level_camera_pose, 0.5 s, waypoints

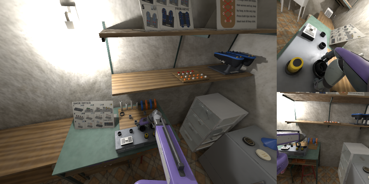R 41 821 504, -1 100 0, -99 -1 11, 66, tips 14 8 122, 24 89 123, 6 88 123, -8 31 76, -18 32 68. Base. Camera 922, 0 60 80, 100 0 0
R510705376499600500401499511066t500500500i500500500m500500500r500500500l500500500 B500500500

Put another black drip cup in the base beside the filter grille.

R511699379500600500400500510078t500494500i500505499m500506500r499501502l500501502
